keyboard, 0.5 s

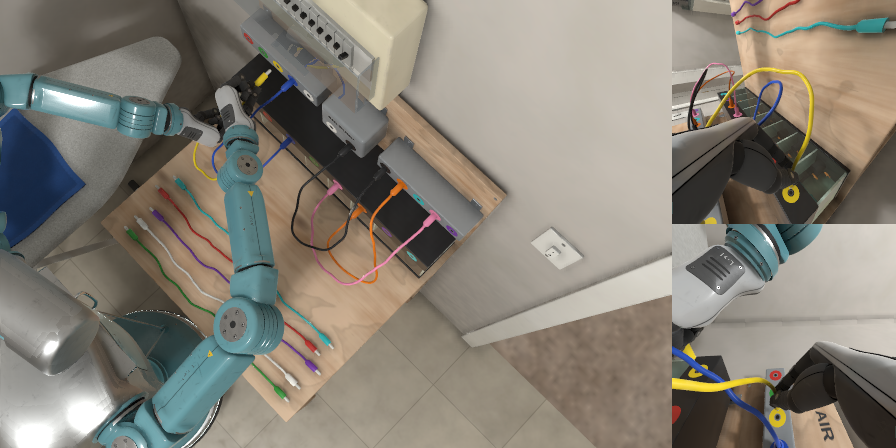R -167 1219 580, 40 58 71, -59 -42 69, 0, tips 14 39 126, 16 54 126, 6 44 69. L -248 1355 578, 38 59 72, -73 -29 62, 0, tips 15 -37 125, 17 -53 126, 7 -44 69. Base. Camera 1486, 0 97 24, 100 0 0

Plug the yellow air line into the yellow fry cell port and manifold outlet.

R> d2 w2 middle 0 0 -2 L> d1 w2 middle 0 0 -1
